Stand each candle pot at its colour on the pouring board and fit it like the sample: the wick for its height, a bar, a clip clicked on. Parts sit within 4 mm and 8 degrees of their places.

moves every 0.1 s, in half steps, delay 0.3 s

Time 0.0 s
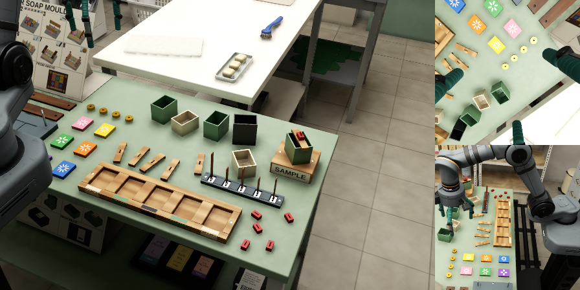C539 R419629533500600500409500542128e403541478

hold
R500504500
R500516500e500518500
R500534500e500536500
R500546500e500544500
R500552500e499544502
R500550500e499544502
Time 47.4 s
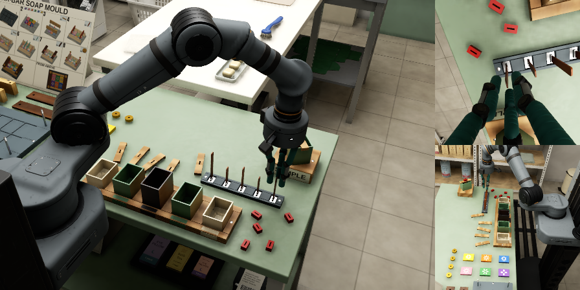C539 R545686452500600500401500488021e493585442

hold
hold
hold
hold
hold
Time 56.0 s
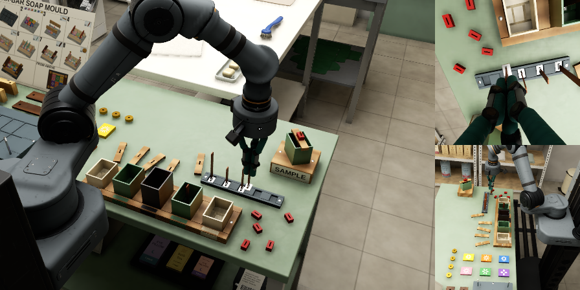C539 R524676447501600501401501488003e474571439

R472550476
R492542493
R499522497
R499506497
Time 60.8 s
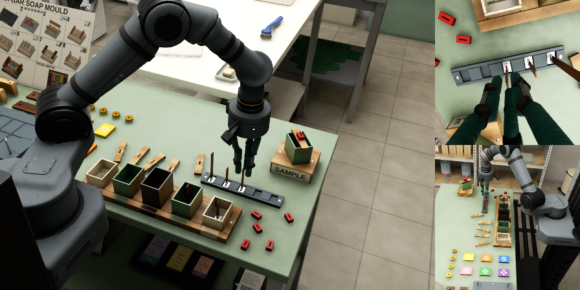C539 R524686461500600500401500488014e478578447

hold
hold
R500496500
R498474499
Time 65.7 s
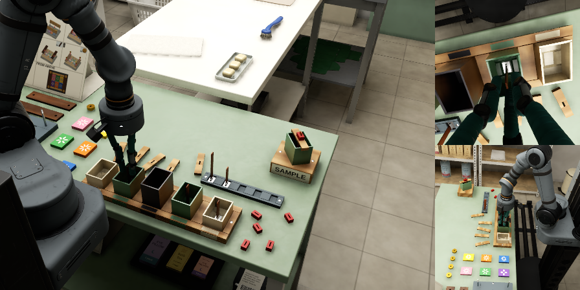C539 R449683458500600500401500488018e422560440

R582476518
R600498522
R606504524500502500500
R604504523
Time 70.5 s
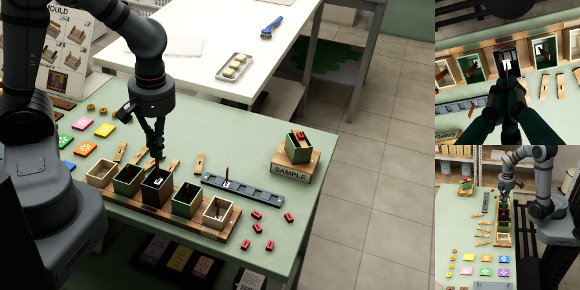C539 R469667450500600500401500489003e424555435

R498506499
hold
hold
hold
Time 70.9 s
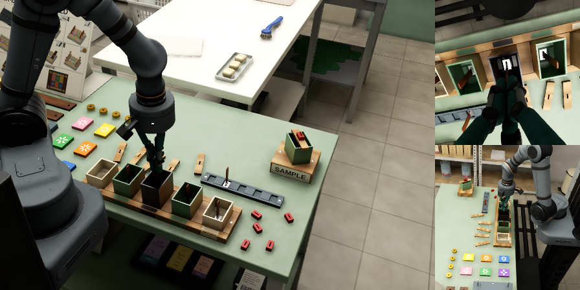C539 R469675449500600500401500489003e430558437

R501506498
R501514498
R500518500
R500518500
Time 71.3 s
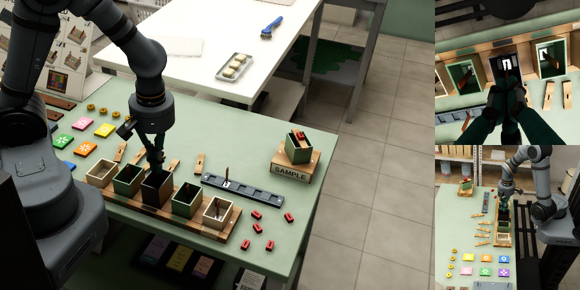C539 R469675449500600500401500489003e430559437

R500512500
hold
hold
R502502501500500500512
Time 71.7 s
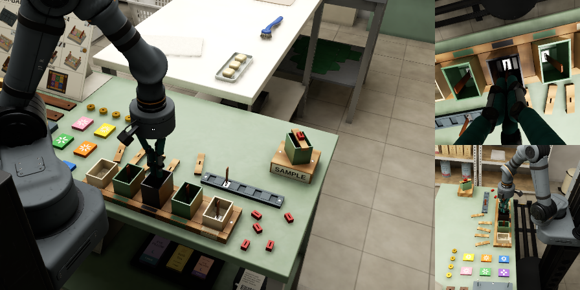C539 R469679449500600500401500489003e432560437

hold
hold
hold
hold
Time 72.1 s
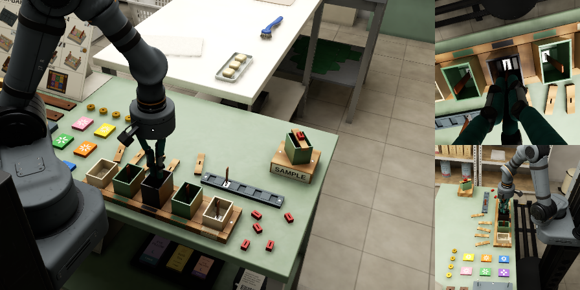C539 R469679449500600500401500489009e433560438

hold
R500488500
R500464500
R506442502500500500503
R517428507
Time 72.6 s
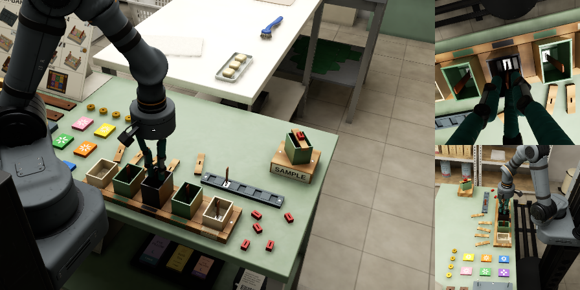C539 R469679449500600500401500489018e433560438

R543442516
R576474527
R596502533
R602512537
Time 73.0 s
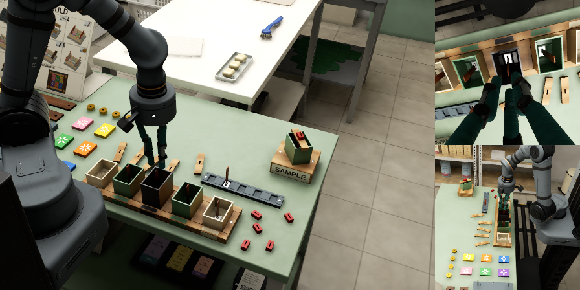C539 R470667450501600500401501489021e427557436

R600518536
R596524535
R591538531
R583556529
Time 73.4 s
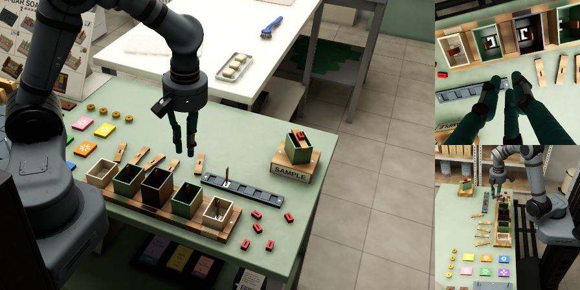C539 R489665456499600499401499489021e442560441

R562562522
R534556513
R513538504
R504516501
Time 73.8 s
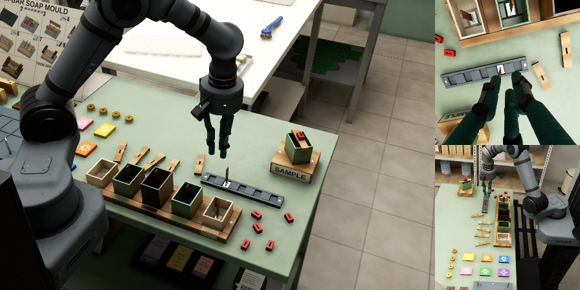C539 R509673463499600499401499489021e462570447

R500504500
hold
hold
R500508500
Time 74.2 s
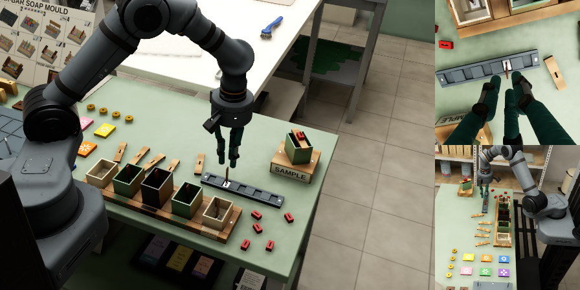C539 R514682465500600499401500489021e468575449

R500518500501498498500
R500524500
R500526500
R500526500
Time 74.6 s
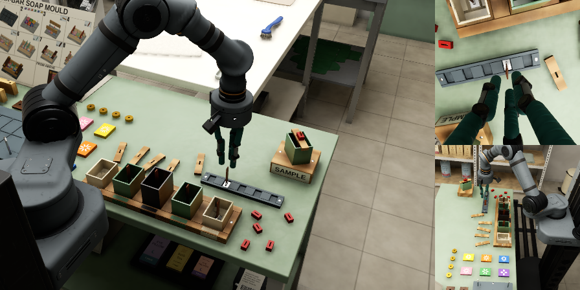C539 R514683465500600500401500489021e468576449

R500524500
R500514500
hold
hold
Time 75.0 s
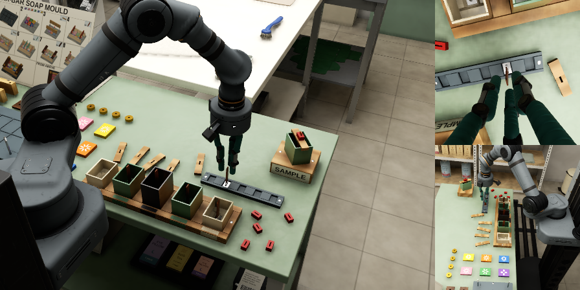C539 R514688465501600500401501488021e469578450

R500500500502500501479
hold
hold
hold
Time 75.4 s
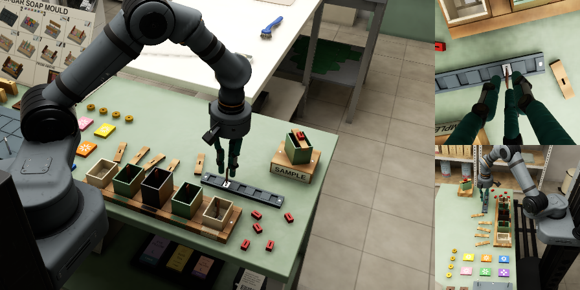C539 R514690465501600500401501488021e470579450

hold
hold
hold
hold
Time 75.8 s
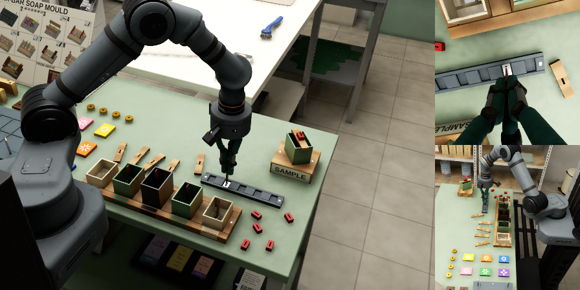C539 R514690465500600501401501488004e470579450

R500496500
R498476499
R492452499
R473432500
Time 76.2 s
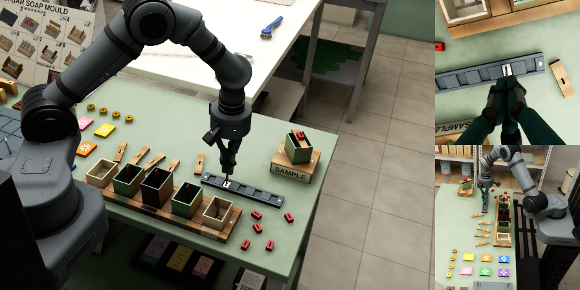C539 R514690465500600501401501488003e470579450

R449424502e434458489
R426430501
R410446500
R401462502
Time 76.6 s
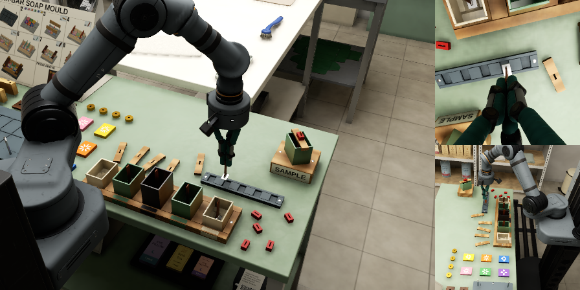C539 R511680465501600501401501488003e465573448

R396472502
R394480502
R392486501
R392490503
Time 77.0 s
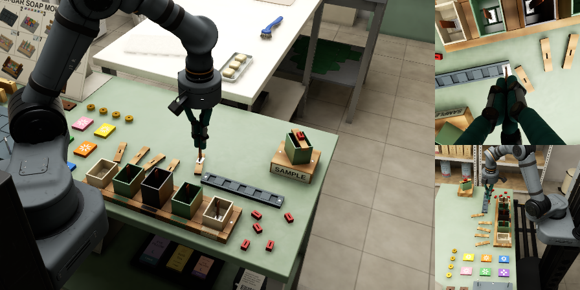C539 R493668465502600501401502488003e445563445

R392494503497502503500
R392496501
R392500503499500502500
R392510503
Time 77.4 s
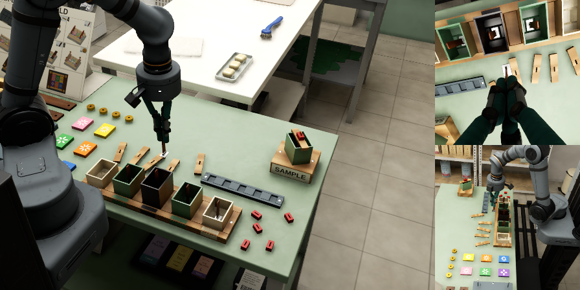C539 R469664466502600501401502488003e425557440

R397526500
R416550500
R434570502
R461572502e509526532
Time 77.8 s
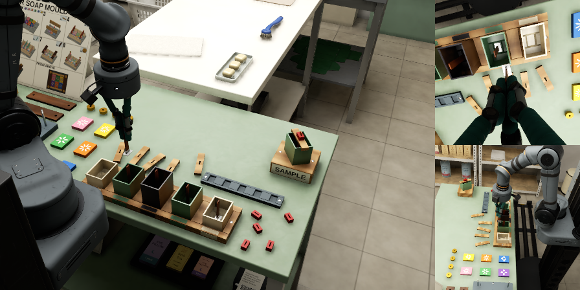C539 R445664466501600500401501489003e409555435

R483560501
R494538498
R500518500
R502506501
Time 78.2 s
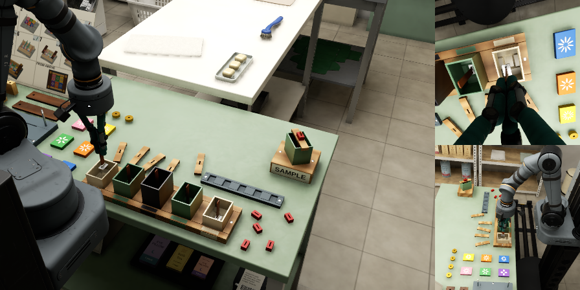C539 R431678467500600500401500489003e407558438

hold
R500500500
hold
R500502500
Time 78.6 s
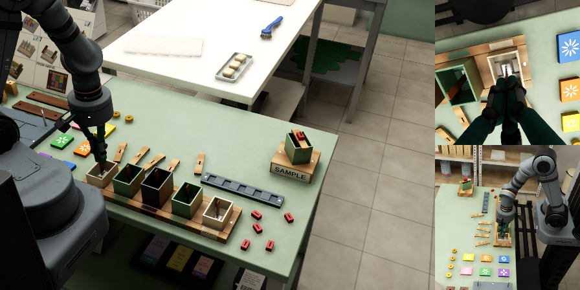C539 R430684467500600500401501489003e409560441

R500506500
R499512497499502502500
R499518497
R500518500500500500500
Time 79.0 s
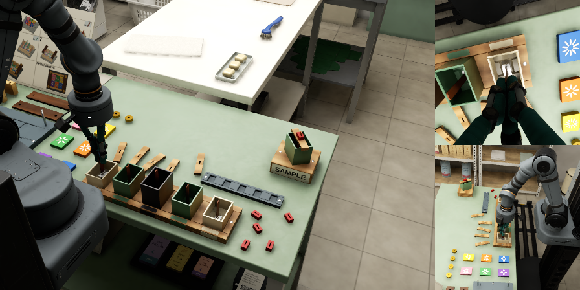C539 R430684467501600500401501489003e410561442

R500512500
hold
hold
hold
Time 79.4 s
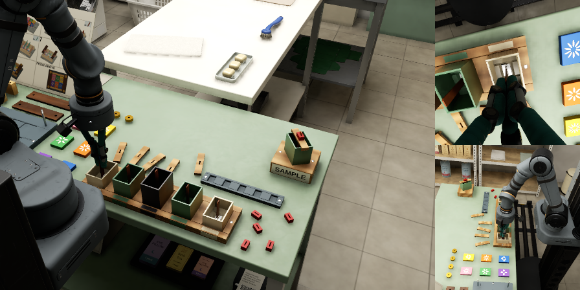C539 R430687466500600500401500489003e412562444

R500500500500500500512
hold
hold
hold
